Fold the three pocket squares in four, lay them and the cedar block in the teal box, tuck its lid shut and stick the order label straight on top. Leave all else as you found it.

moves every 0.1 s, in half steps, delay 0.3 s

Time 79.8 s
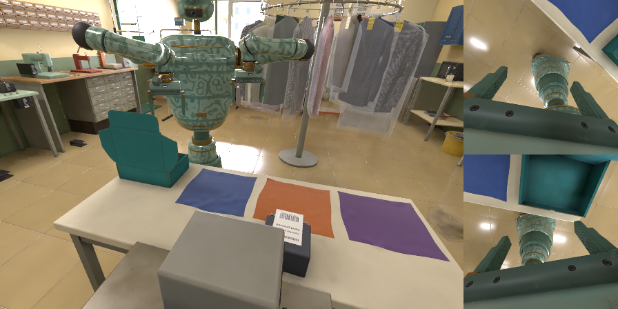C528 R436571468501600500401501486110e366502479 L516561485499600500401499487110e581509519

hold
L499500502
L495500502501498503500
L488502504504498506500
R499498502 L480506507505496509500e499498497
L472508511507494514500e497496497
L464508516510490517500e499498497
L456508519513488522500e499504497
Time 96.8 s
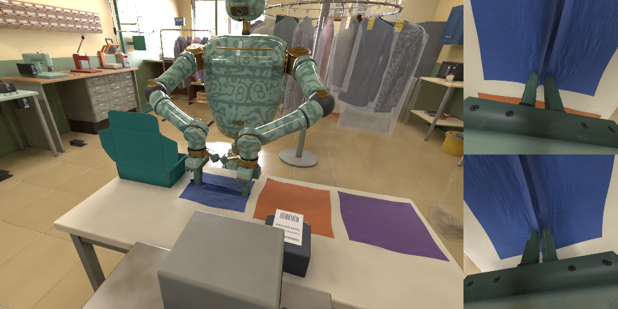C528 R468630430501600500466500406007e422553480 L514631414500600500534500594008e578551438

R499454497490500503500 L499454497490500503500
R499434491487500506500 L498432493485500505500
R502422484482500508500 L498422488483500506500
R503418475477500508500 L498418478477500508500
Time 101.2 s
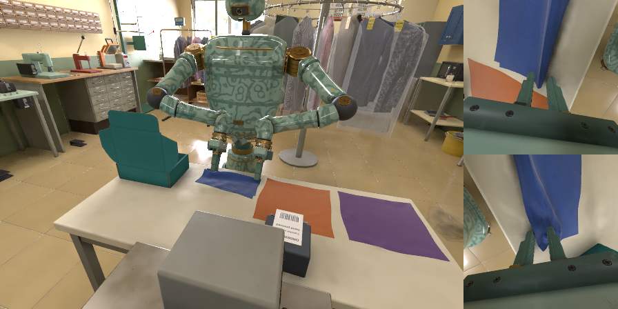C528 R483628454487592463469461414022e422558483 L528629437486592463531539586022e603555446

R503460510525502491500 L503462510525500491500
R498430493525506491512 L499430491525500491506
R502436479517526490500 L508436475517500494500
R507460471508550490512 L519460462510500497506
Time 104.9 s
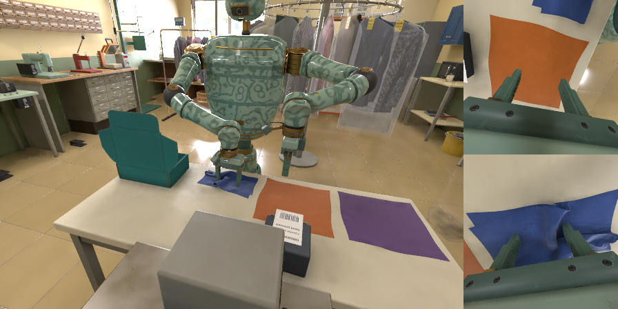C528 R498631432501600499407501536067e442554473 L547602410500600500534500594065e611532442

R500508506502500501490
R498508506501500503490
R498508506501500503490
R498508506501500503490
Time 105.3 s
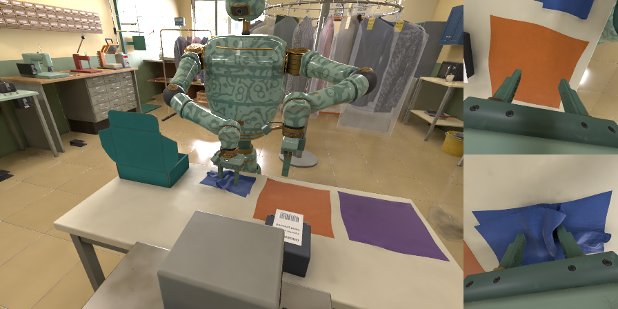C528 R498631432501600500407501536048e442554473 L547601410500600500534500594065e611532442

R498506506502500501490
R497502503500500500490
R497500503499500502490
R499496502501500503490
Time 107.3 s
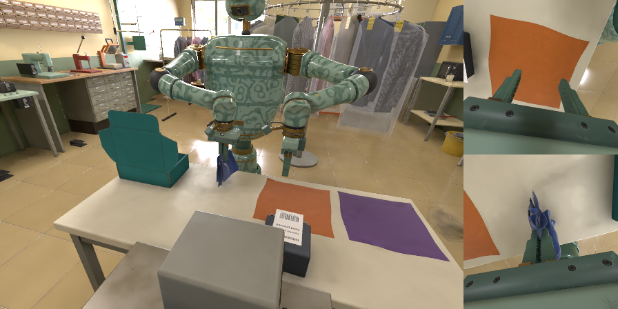C528 R486602435500600500406500534004e426536472 L547602410500600500534500594065e611532442

R419490513500496500500
R441492509500496500500
R470496505
R490498503
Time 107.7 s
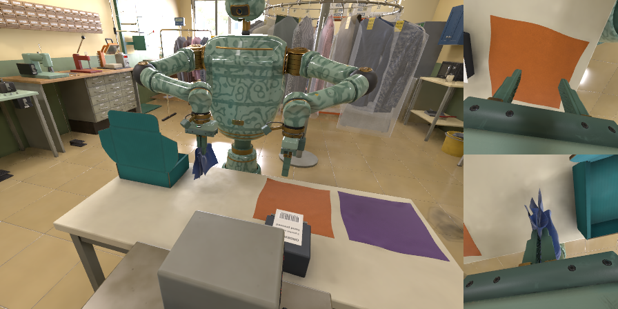C528 R466599438500600500405500530004e410534481 L547601410500600500534500594065e611532442

hold
hold
hold
hold
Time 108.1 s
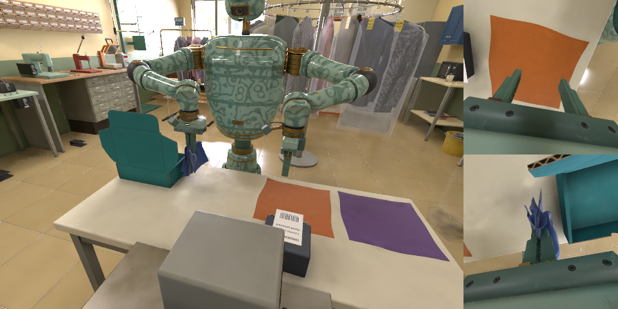C528 R462598439500600500404500529004e407533484 L547602410500600500534500594065e611532442

hold
hold
hold
hold
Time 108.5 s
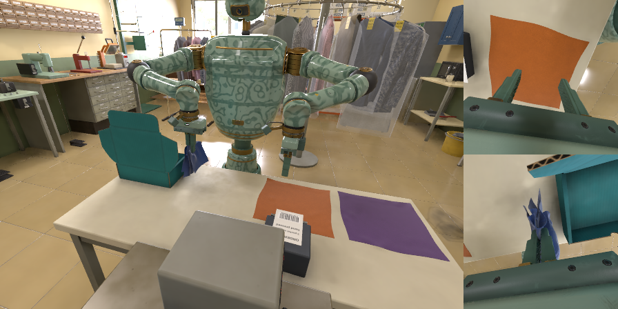C528 R462598439500600500404500529004e407533484 L547601410500600500534500594065e611532442

hold
hold
hold
hold
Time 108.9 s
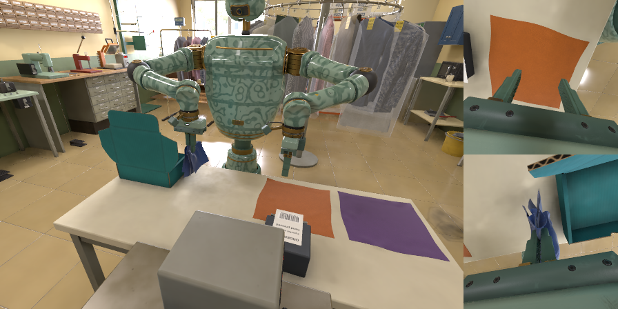C528 R462598439500600500404500529004e407533484 L547601410500600500534500594065e611532442

hold
hold
R483508504
R462518509500498500500
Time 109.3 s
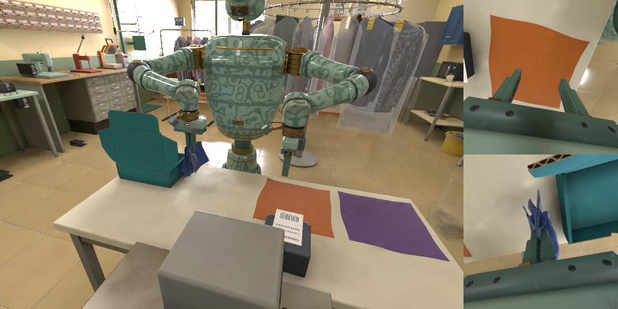C528 R462598439500600500404500529004e407533484 L547601410500600500534500594065e611532442

R443526514500496500500
R431532516500496500500
R427532516500496496500
R428530514498498493500
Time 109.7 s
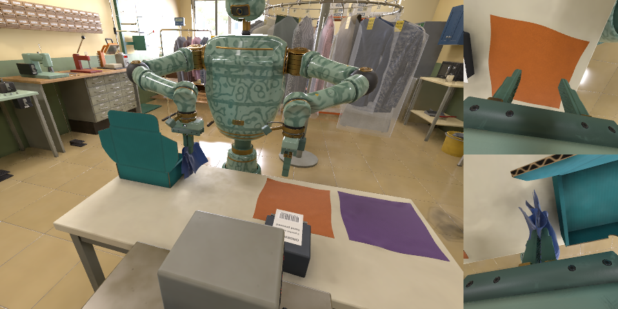C528 R457601440500600500404500528004e403535488 L547602410500600500534500594065e611532442

R429532515497500490500
R434538515496500488500
R438544516497500486500
R440548515497500486500
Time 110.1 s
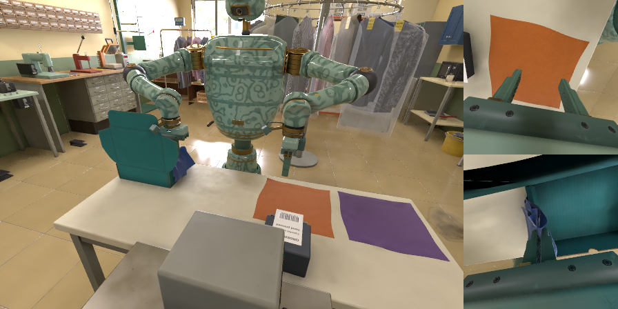C528 R441608443504600499403504526004e394539500 L547601410500600500534500594065e611532442

R440548515496500483500
R440544515494500483500
R440538517493500480500
R439534519495500481500
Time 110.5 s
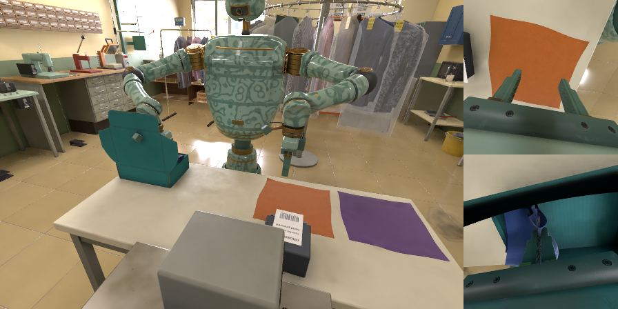C528 R428617446514599497404515525004e389544511 L547601410500600500534500594065e611532442

R447524515497500486500
R459514512498500493518
R476504508
R488496504499500502500
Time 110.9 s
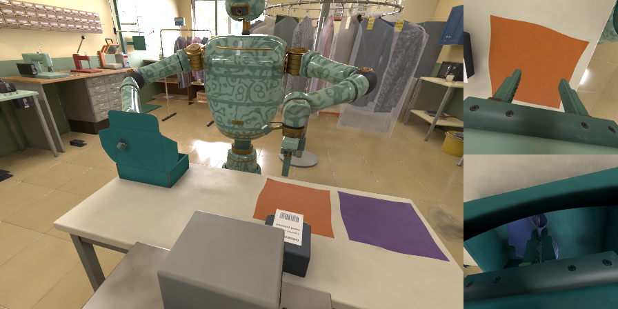C528 R415626449528596493408529525004e387546519 L547601410500600500534500594065e611532442

R486490503501500509500
R481484505505500515500
R478484506506500522500
R476490506507500526500
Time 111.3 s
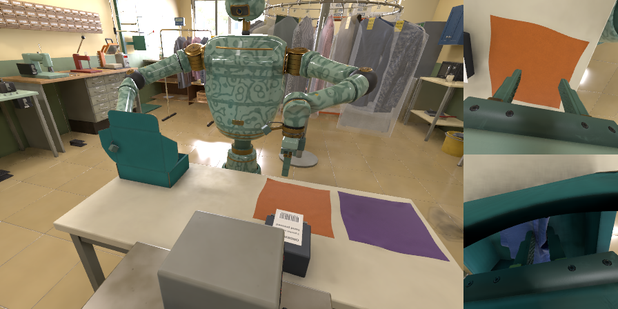C528 R409626450529595492408530524022e386545521 L547601410500600500534500594065e611532442

R480498507507500531500
R485494505509500532500 L497500501
R493454502505500521500 L493504502
R507416498501498509503 L487510501500502500500
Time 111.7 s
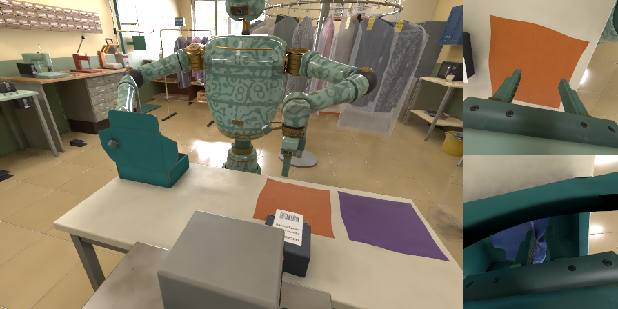C528 R404624452509600498404510526022e386543519 L547601410500600500534500594065e611532442

R530406495501494503500 L484510502
R556422490503486499500 L484510502
R582452483501476498500 L485512500500502500500
R601482480501470498506 L484512502
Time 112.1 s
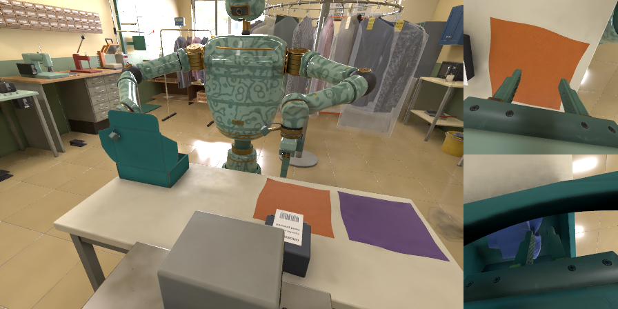C528 R406610452499600500403499524025e385537518 L544603410500600500535500594065e609533441

R608496482501468498500 L484512502500502500500
R611496481500468500504 L482512502
R609496481500468500500 L484510502500502500500
R609496481500466500503 L484510502
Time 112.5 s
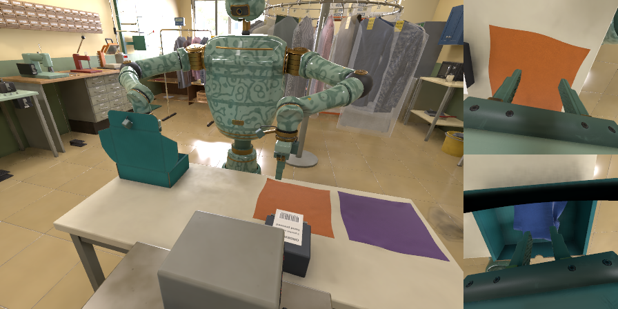C528 R423604448500600500400500507031e389537508 L541606410500600500536500593065e606534440

R606498482500466500500 L484512502499502502500
R606498482501466498507 L484512502497502501500
R603504478501458498500 L482510502498502499500
R596514474500446500508 L482510502500502500500
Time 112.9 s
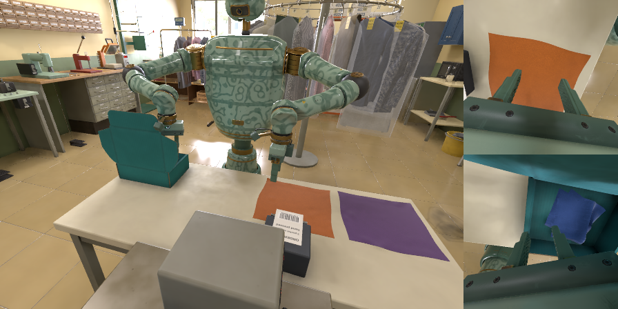C528 R449603443499600500402499479038e399539494 L537609411500600501537500593065e603536439

R585522471498438499500 L484512502500502500500
R576526472499434497508 L484512502500502500500
R569528472501432498500 L484510502500502500500
R567528471500434500504 L485510500500502500500
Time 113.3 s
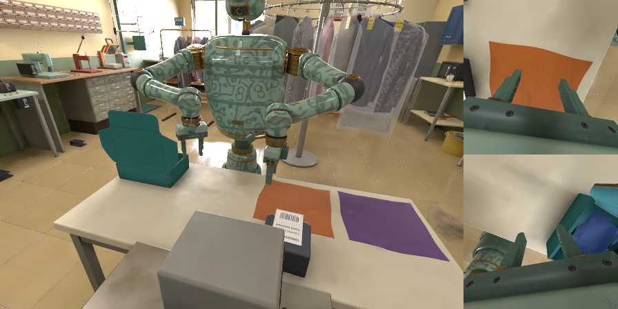C528 R468606439499600500414500449053e413544481 L534611411500600500538500592065e599538438

R555522476498446499500 L487508501500502500500
R539516483498460499500 L491506501
R518508492498480499500 L493502502
hold
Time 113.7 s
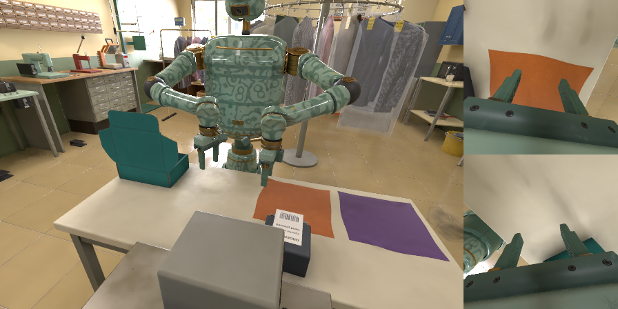C528 R483612432500600501448500415065e428549475 L530613411500600500540500592065e596539437

R498500499500500500500
hold
hold
R499498502
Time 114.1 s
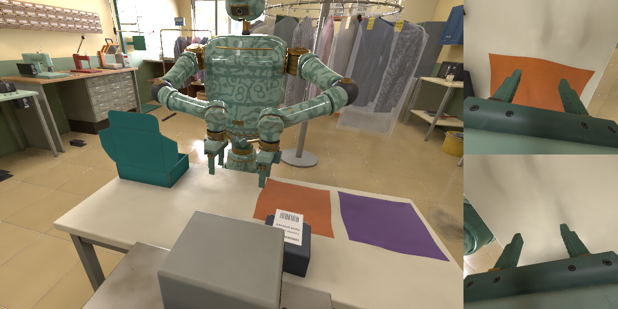C528 R486613430500600500459500409065e430550475 L529614411500600500540500592065e595540437

B500506500
B501516499
B503527499
B504536499
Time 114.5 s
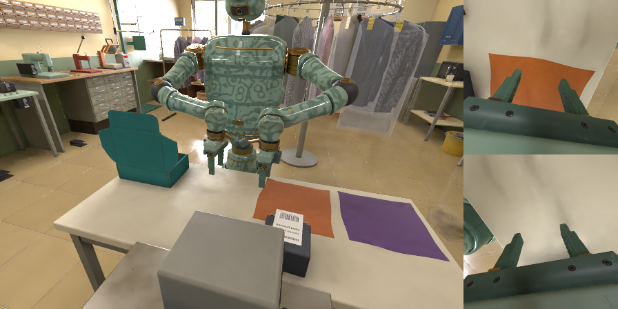C528 R487613430500600500459500409065e431550475 L530614411500600500540500592065e596540437

B504544499
B505551498
B505554498
B505555498
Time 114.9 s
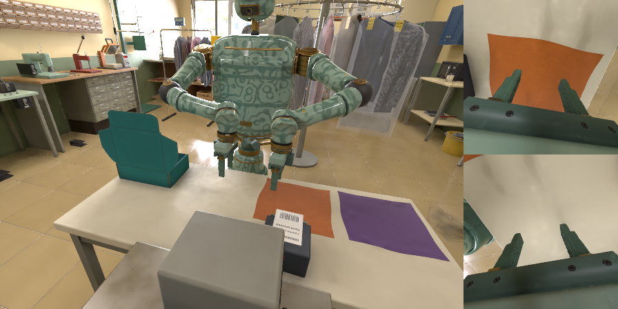C528 R500613425500600500459500409065e445550470 L543614405500600500540500591065e609540431

B505553499
B505550499
B504543499
B503535499
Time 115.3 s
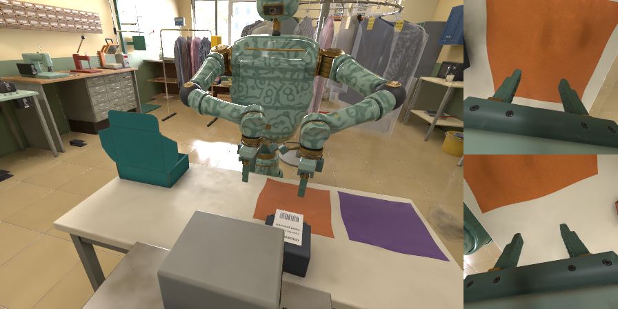C528 R522613417500600500459500409065e466550462 L565614397500600500541500591065e631540422

B502525499
B501514499
L497498503
hold
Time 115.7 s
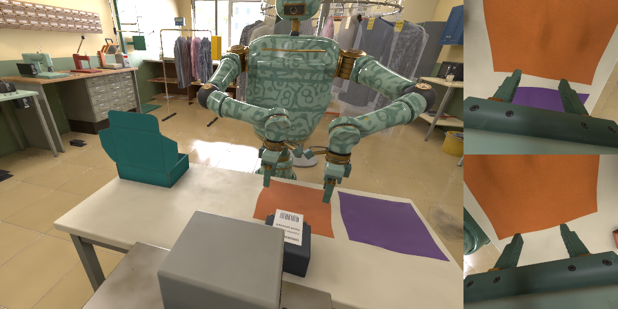C528 R537613411500600500458500409065e481550456 L580614391500600500541500591065e645540417

hold
hold
hold
R499512502 L499512502
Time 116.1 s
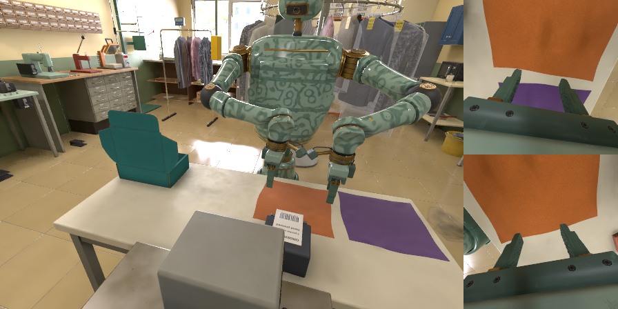C528 R537613411500600500458500409065e482550456 L580614391500600500541500591065e646540416

R497528503500498500500 L499528504
R497542503 L498542506500498500500
R499550502500498500500 L500548504
R499554504 L500552506500498500500
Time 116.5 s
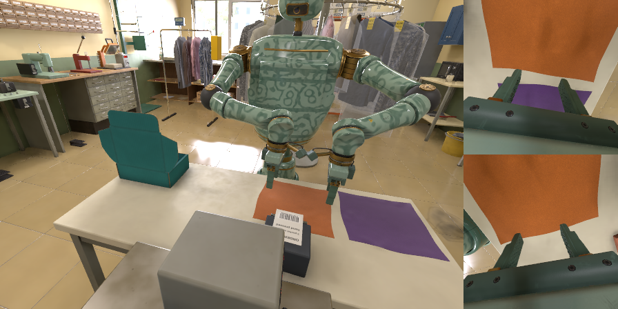C528 R537616411500600500459500409065e482552456 L580617391500600500541500591065e646541416

R497552503498498499500 L499552508
R497542503498498499500 L498542506
R499530504500498500487 L499528504497498501487
R500514500 L499514502
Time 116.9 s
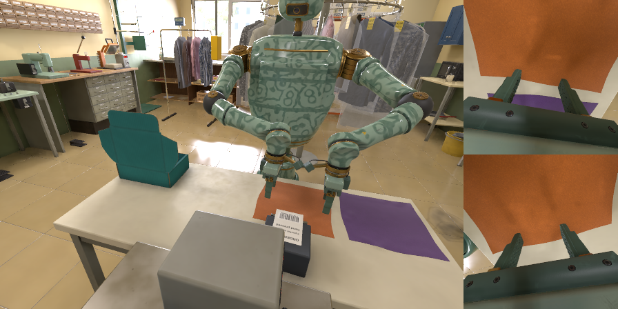C528 R536627411500600500460500408065e484558459 L580628393500600501540499592065e643548418

R502508501500500500490 L499508502500500500490
R500508500500500500490 L497508501500500500490
R498508499500500500490 L500508500500500500490
R497508501500500500490 L503508499500500500490
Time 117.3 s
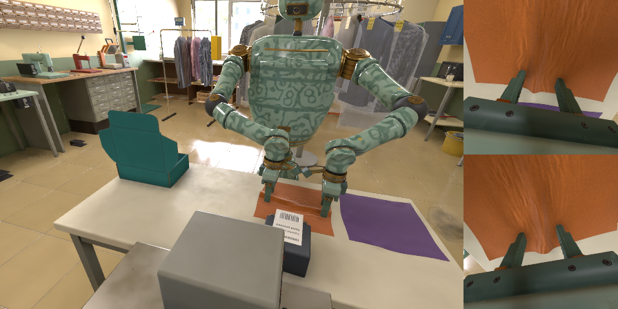C528 R536631411500600500461500408055e485560459 L579631393500600500539500592042e642550419

R497508503500500500490 L503508497499500502490
R495508502499500502490 L505508498499500502490
R495508502501500503490 L505508498500500500490
R495508502502500501490 L505508498500500500490
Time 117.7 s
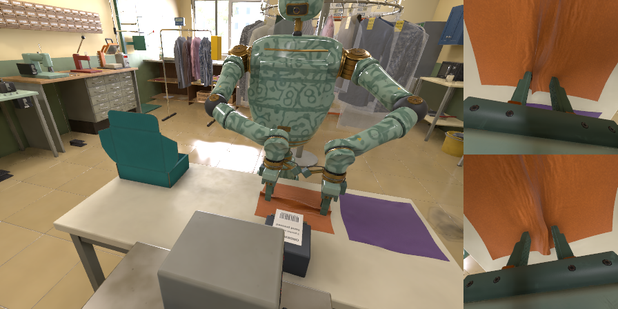C528 R536631412501600500461500408033e485560460 L579631393500600500539500592026e642550418

R494508500500500500490 L503508497500500500492
R496504500499500502491 L504504500500500500493
R495502502501500503493 L504502500
R496498500 L503500497
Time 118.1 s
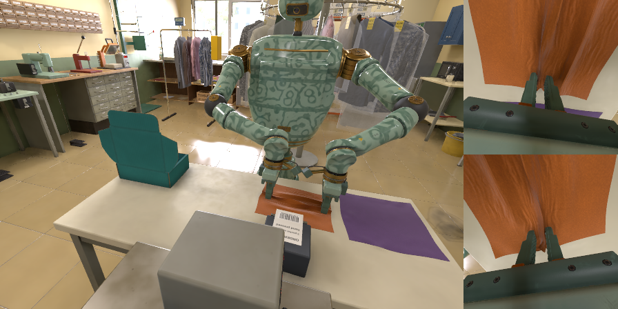C528 R536631412501600500461500408008e485560460 L580631393500600500539500592005e643550419

R496494500500502500495 L503494499498500499500
R496476500495502502500 L503476499494500500495
R496456499490500504500 L501454496490500503500
R497434492486500507500 L498432493485500505500
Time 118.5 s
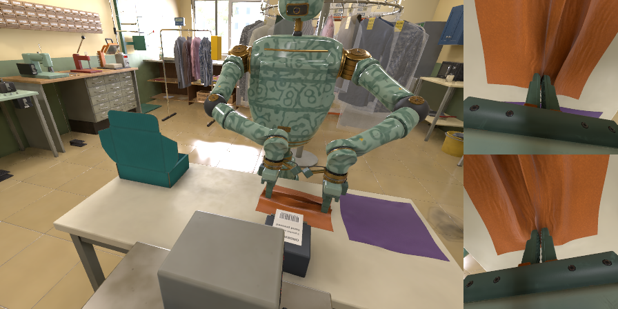C528 R535630412500600500461500408002e484559460 L580630393499600500539501592002e643549419

R495422485484500509500 L494420489482500508500
R494416478479500511500 L491416479477500508500
R489420472474500511500 L488418471475500509500
R484424464470500512500 L484422466470500512500
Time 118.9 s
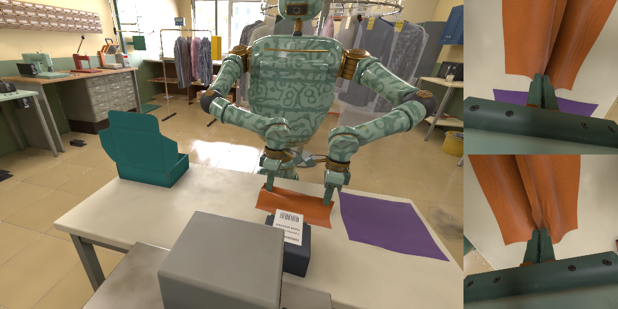C528 R535617410496599490461489408002e480553458 L579618391495599490539511592002e649543418

R484430459469500513500 L483428461469500513500
R486444464474500511500 L485444466474500511500
R489460472481500510500 L489460472480500507500
R493478484490500504500 L493480486490500504500
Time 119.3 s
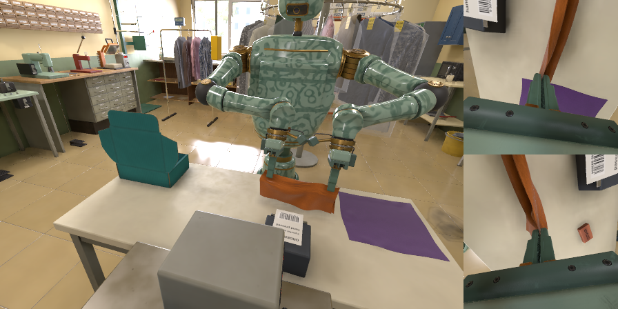C528 R532599401486593467463464414002e477544456 L575600383486593467536536586002e653537418

L497492497
hold
hold
hold
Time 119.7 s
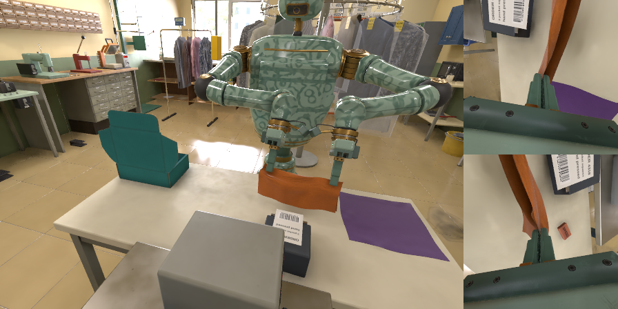C528 R530595399484591461464458417002e477541455 L574596380483591461535542584002e654536418

hold
L500500500
hold
hold
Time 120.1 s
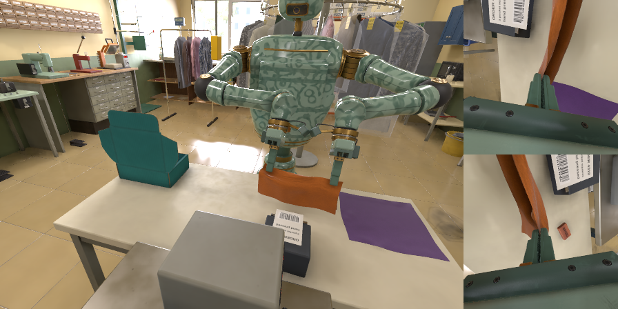C528 R530595399484591461465458417002e477541455 L574596380483591461535542584002e654536418

hold
R500522500497500501500 L500520500497502501500
R500544500 L500544500
R501564503495500502500 L501566503496500500500e496528505
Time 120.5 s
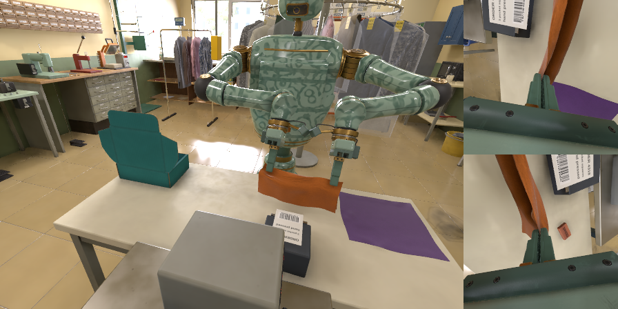C528 R530595399484591461465458416002e477542455 L574596380483591461535542584002e654536418

R504572512495500502500 L504572512495500502500e501532509
R515558538 L515558538497500501500e515532517
R526538564503500499500 L528538565503500499500
R534528578 L534526578
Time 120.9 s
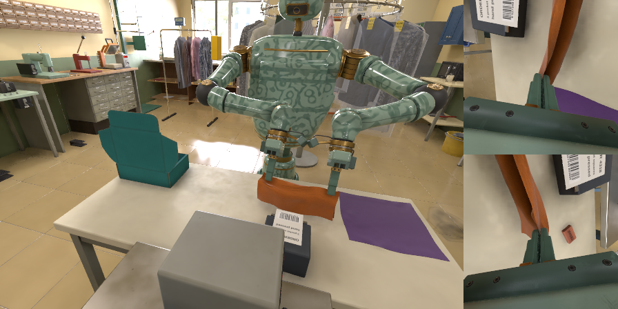C528 R531608399482589459465455418002e478549457 L574609381482590459535544582002e653542419

R533528580505500498500 L532528577503500499500
R531536575 L529536574503500499500
R528544569 L528544569503500499500
R529544567499500502500 L528546569
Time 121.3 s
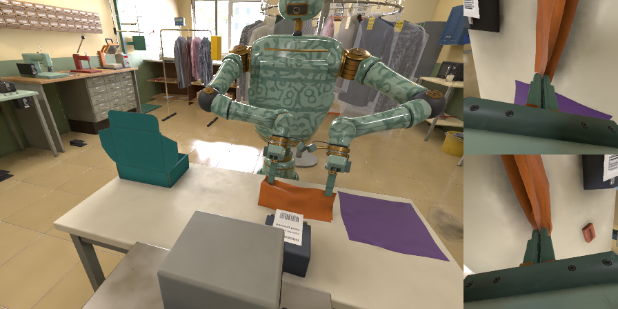C528 R537616414483590461465457417002e479555459 L581616396483590460535543583002e660547424

R527542567497500501500 L529542567500500500500
R523532556 L523530556497500501500
R516520541498500499520 L516520541497500501520
R510508523500500500500 L509510525500500500500
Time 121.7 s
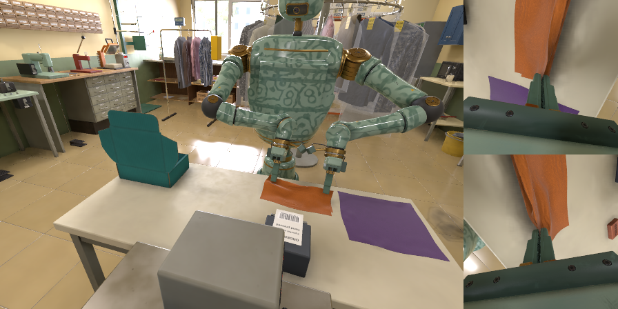C528 R543625429483590461465457417002e483563462 L587626410483590461535543583002e666552430

R507502516504500500500 L505504515505500498500e500496496
R507500516513500494500 L507500516513500494500
R508500523521500491500 L508498523521500491500
R511500528523500490500 L511498528523500490500
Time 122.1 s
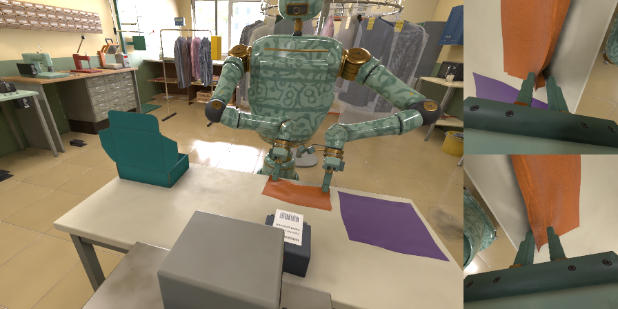C528 R546628436484591462464459416022e485566464 L590629417484591462536541584022e667554432

R511494526523500490508 L509492525523500490508
R504462510525500491500 L504462510523500490500
R497430492523504490512 L499432491523500490506
R501436477517526490500 L507438472518500492500
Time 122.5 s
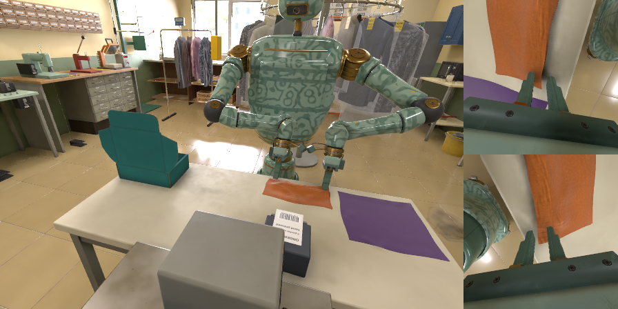C528 R548628441490597476462474411030e483565464 L592628422490597476538526589029e667551430

R510460470508550490513 L515458461510500496506
R516474465503564493500 L524472456507500498500
R518478466503566493512 L525476454505500498505
R518482466504564491500 L523474453505500498500
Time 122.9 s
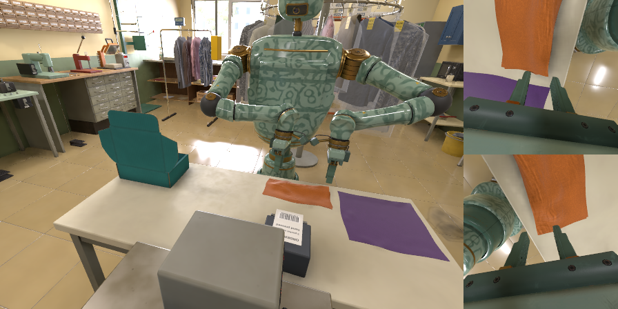C528 R549615436495599490439489421055e482557459 L594616416495599489539512591041e667542426

R518486466503562493511 L522474455505500498505
R520490467502564494500 L524474456503500497500
R522494466502564494510 L524474456503500497506
R524498466502564494500 L524474456505500498500
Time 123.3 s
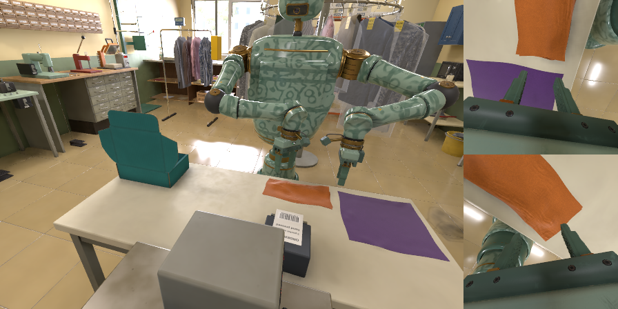C528 R553612428497600495409495458078e487553455 L599610406497600494539507592051e670538427

R526504467501564496511 L524474456505500498505
R527508465501564498500 L524476456505500498500
R528510468501560498505 L524476456503500497503
R526510474501550496500 L518480464503500497500
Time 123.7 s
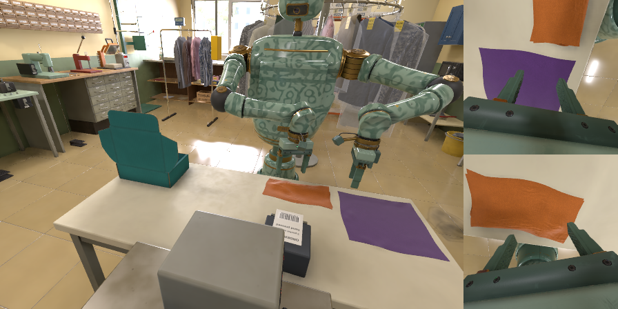C528 R558612422498600498400498500099e494551452 L604605397498600497539503592062e671534426

R518508481499536497500 L512486475
R508504490499518497500 L505492487
hold
R499498502500500500500
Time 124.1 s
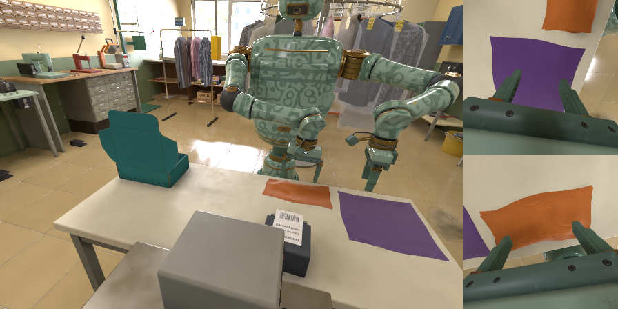C528 R563614416499600500407499537104e501551451 L608602390500600500540500592065e670532426

hold
hold
R500512500
R500528500
R500540500
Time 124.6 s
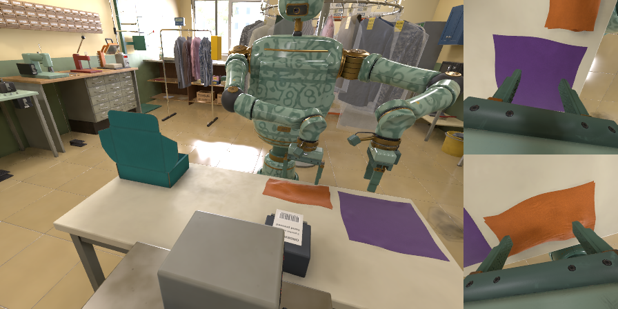C528 R563614415500600500408500539104e502551451 L608601389500600500540500592065e670532426

R499546497498498499500
R499550497 L500498500
R498548499500498500500
R500538500500498500500
